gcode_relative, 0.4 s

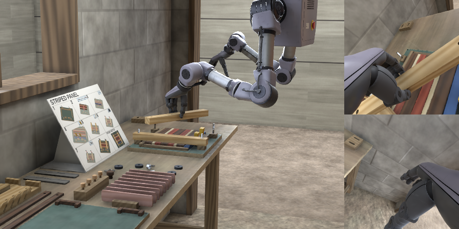R 479 -339 237, 0 0 -100, 100 0 0, 96, tips 15 -12 123, 26 105 124, 5 106 125, -16 106 122, -40 102 103. L 394 296 136, 0 1 -100, -91 43 1, 30, tips 15 -24 124, 22 -69 125, 5 -69 125, -12 -43 56, -28 -40 51. Base. Camera -630 2303 597, 46 -87 -20, -88 -47 1

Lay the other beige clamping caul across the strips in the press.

T2 G91 G1 X7.2 Y-44.3 Z-2.6 A-0.1 B-0.6 C-24.8 S15.3
